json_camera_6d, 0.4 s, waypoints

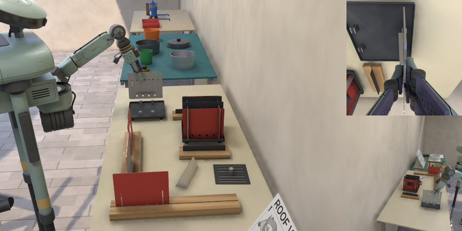R -159 -192 1821, 41 81 42, -6 -44 90, 2. Base. Camera 805, -2 -90 -45
{"arm": {"position": [-0.159, -0.192, 1.821], "rotation": [-0.909, 0.395, 0.133, -0.060, -0.439, 0.896], "gripper": 0.002}, "base": [0.000, 0.000, 0.000]}

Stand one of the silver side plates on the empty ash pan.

{"arm": {"position": [-0.158, -0.182, 1.824], "rotation": [-0.907, 0.398, 0.137, -0.059, -0.442, 0.895], "gripper": 0.000}, "base": [0.000, 0.000, 0.000]}
